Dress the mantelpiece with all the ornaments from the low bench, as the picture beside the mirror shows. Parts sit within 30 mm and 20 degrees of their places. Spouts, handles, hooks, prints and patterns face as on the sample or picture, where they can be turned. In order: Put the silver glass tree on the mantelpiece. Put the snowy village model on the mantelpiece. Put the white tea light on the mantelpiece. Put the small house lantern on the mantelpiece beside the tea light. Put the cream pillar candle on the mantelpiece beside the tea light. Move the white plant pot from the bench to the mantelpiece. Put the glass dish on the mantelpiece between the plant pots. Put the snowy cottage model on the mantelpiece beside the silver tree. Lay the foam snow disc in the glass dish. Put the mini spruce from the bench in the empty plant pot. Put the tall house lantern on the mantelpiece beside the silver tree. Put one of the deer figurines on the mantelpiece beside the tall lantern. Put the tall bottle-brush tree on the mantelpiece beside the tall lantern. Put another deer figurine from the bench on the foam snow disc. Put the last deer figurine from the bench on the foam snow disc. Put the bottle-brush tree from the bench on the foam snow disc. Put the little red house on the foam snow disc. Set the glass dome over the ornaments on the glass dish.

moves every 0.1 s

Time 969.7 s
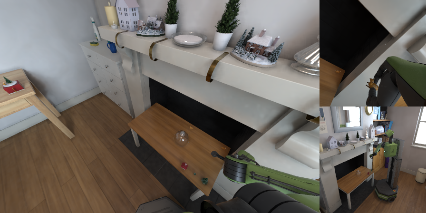C545 R597649301525597501580478555003t517534606i518558607m506544564r490542557e621582246 E486545

R501477500e500477501
R500477500e500478500
R500477500e500478500
R500477500e500477501
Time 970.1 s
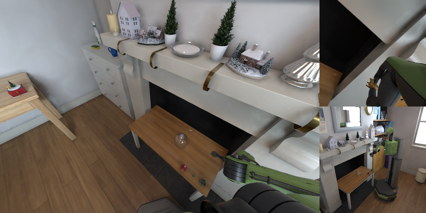C545 R597649301525597501580478555003t517534606i518558607m506544564r490542557e621582246 E486545

R501477500e500477501
R501477500e500477501
R500476500e500477501
R500477500e500478501
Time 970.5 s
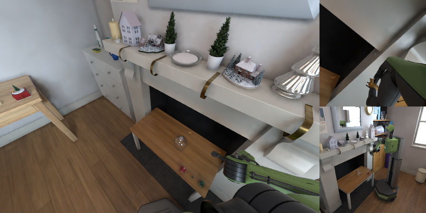C545 R597649301525597501580478555003t517534606i518558607m506544564r490542557e621582246 E486545

R500480500e500479499
R501483500e499481498
R501487500e500485499
R500490500e500490500
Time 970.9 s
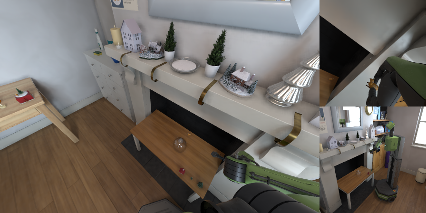C545 R597650301525597501581479555003t517534606i518558607m506544564r490542557e621581246 E486545

R499493500e500494500
hold
hold
hold
R499496500e500496500
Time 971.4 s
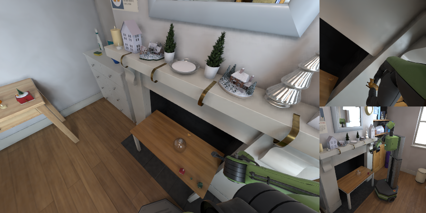C545 R597650301525597501581479555003t517534606i518558607m506544564r490542557e621581246 E486545

R500488500e500488500
R500481500e500481500
R500479500e500478500
R500482500e500482500
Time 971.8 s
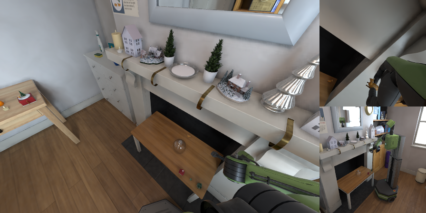C545 R597650301525597501581479555003t517534606i518558607m506544564r490542557e621581246 E486545

R500490500e500489500
hold
hold
hold
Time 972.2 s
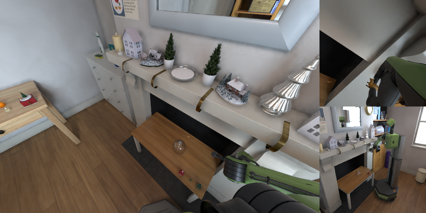C545 R597650301525597501581479555003t517534606i518558607m506544564r490542557e620581246 E486545

hold
B499500499
B496500493
B489500482
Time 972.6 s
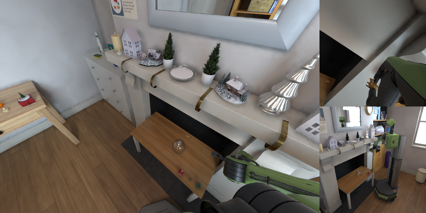C545 R597650301525597500581479555003t517534606i518558607m506544564r490542557e620581246 E486545

B481501469
R501499497 B473501458
R501499496 B467501449
B462502441
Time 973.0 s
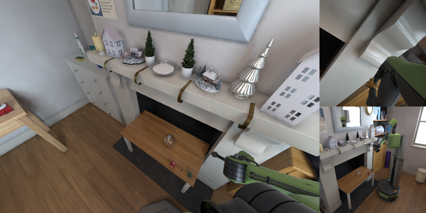C545 R597650301525597500581479555003t517534606i518558607m506544564r490542557e619581250 E486545

B457503432
R500499499 B454503429
B452503427
B451503424
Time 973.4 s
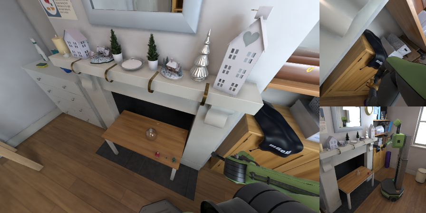C545 R597650301525597501581479555003t517534606i518558607m506544564r490542557e619581252 E486545

B451504424
B453503426
B456503432
B459503437
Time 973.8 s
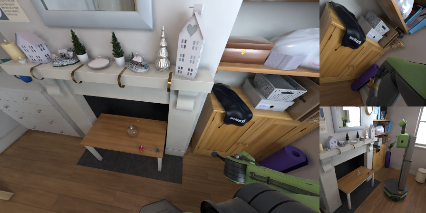C545 R597650301525597501581479555003t517534606i518558607m506544564r490542557e619581251 E486545

B464502444
B470502455
B477501465
B484501477
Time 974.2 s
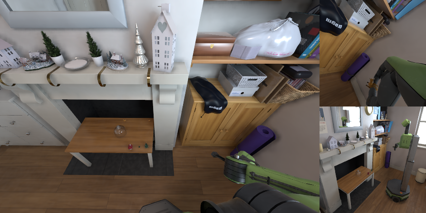C545 R597650301525597501581479555003t517534606i518558607m506544564r490542557e620581249 E486545

B492501487
R498500503
hold
hold
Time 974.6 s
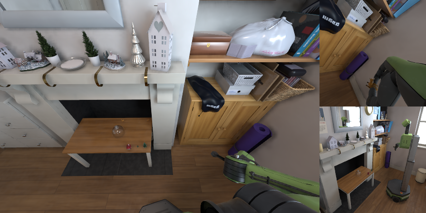C545 R597650301525597501581479555003t517534606i518558607m506544564r490542557e621581245 E486545

hold
hold
R494493509501498500500 B500500500
R487486521501496500500
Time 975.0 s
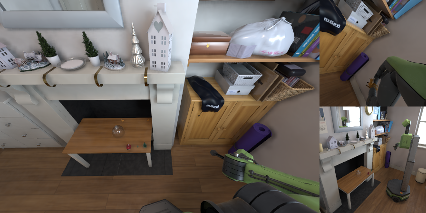C545 R595648304525597502579479557003t517534606i518558607m506544564r490542557e620582246 E486545

R482480530501493500500
R479475535502492500500
R478472537503491500500
R478471537503490500500
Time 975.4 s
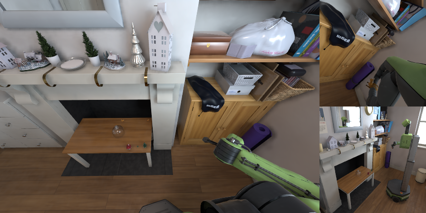C545 R586637319524597507572477566003t517534606i518558607m506544564r490542557e614595250 E486545

R478471537502490500500
R478470538502490500500
R479470538503490500500
R479470537503490501500
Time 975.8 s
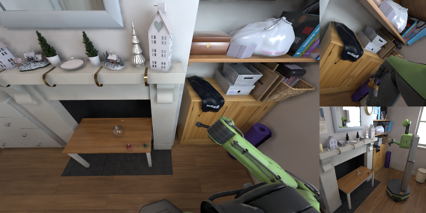C545 R576624336522597514562476575003t517534606i518558607m506544564r490542557e603608261 E486545

R479469536502490501500
R479469536502490500500
R479469536502490500500
R479468536502490501500
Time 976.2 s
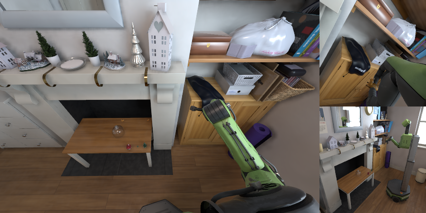C545 R567611352518597519550475583003t517534606i518558607m506544564r490542557e589615278 E486545

R479468535502490501500
R479468535502490501500
R478467535501490501500
R477467534500490501500
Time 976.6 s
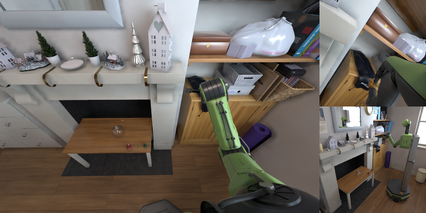C545 R557596368513597522537474589003t517534606i518558607m506544564r490542557e573613296 E486545

R477467533499490501500
R476467533499490501500
R475467533498490502500
R474467533496490502500
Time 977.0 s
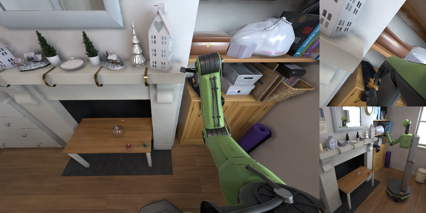C545 R547582382507598520524479595003t517534606i518558607m506544564r490542557e557603312 E486545

R472470533494490502500
R471474533493490502500
R471481533493491502500
R473489531493492502500
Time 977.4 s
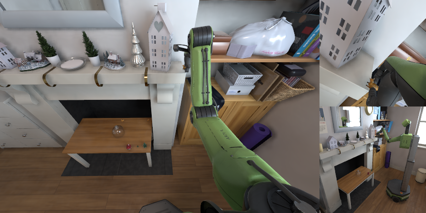C545 R534572396502600509509490599003t517534606i518558607m506544564r490542557e543586324 E486545

R476494528493493502500
R479498523494495502500
R486507516496497501500
R492515509
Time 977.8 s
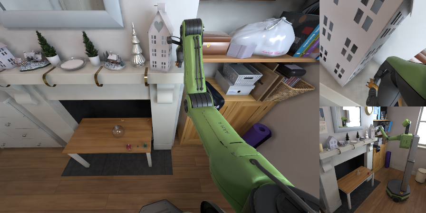C545 R526573405500600501502499600003t517534606i518558607m506544564r490542557e536574328 E486545

R497516504
R500513501
R500509499
R500508499
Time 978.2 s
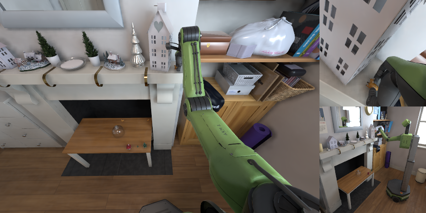C545 R526578405500600501503499600003t517534606i518558607m506544564r490542557e536578327 E486545

hold
R500501500
R500500500
hold
Rt499502499i501497499
Rt500501500i500499500
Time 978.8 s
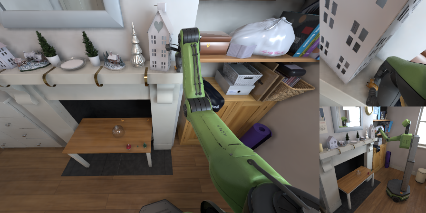C545 R526579405500600501503499600003t517534606i518558607m506544564r490542557e536579327 E486545

Rt500499500i500501500
Rt501497500i500502499
Rt500496500i499503499
Rt500496500i499504500
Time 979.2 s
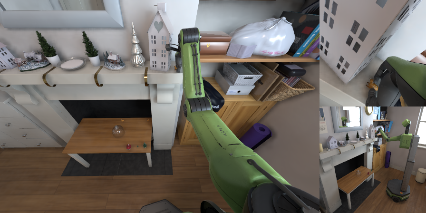C545 R526579405500600501503499600007t517531606i518560607m506544564r490542557e536579327 E486545

Rt500498500i499504501m500499503r500499503
Rm500499506r500499505
R500499500i500502500m500500506r500498506
R500493500m500500506r500499505
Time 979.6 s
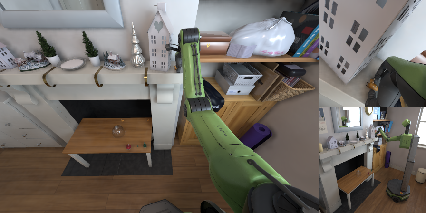C545 R526578405500600501503499600010t517529606i518564608m506543570r490541562e536578327 E486545

R500485501r500499504
R500478501
R501475499500500501500m500500501
R504476493503502501500
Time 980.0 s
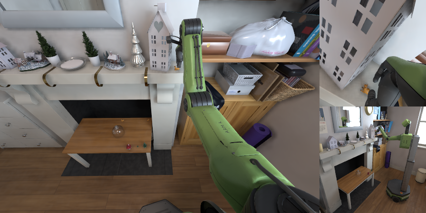C545 R526570406499600501503499600010t517529606i518565608m506543573r490540566e536572328 E486545

R508481487507504502500m500500501
R509491481509506502500
R509499477509506502500
R506505472509506503500
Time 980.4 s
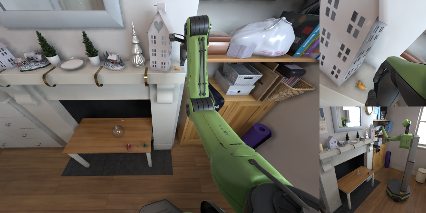C545 R529565398497599514510486599010t517529606i518565608m506543574r490540566e539580326 E486545

R504509468509506504500
R503515465508506504500
R502521464508506505500
R500530466507506506500
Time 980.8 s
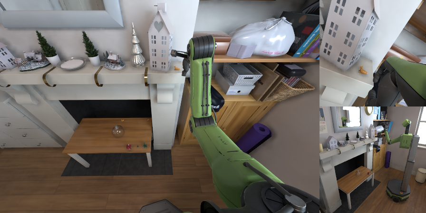C545 R531571384492596528521474594010t517529606i518565608m506543574r490540566e544597318 E486545

R499539469505506507500
R499545473503506508500
R498548478502505508500
R497549482502504508500
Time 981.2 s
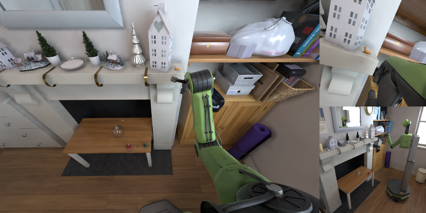C545 R530590372484592535532471590010t517529606i518565608m506543574r490540566e551616302 E486545

R497549485501503508500
R497550486500503508500
R497550487499502508500
R497550488499502508500
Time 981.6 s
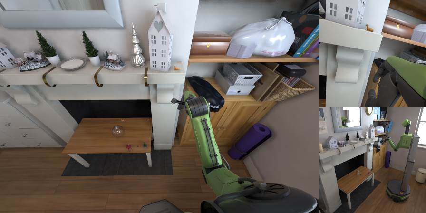C545 R529612366475589537539475588010t517529606i518565608m506543574r490540566e557628281 E486545

R497548489499502508500
R498540491499501506500
R498530493499501504500
R499516496
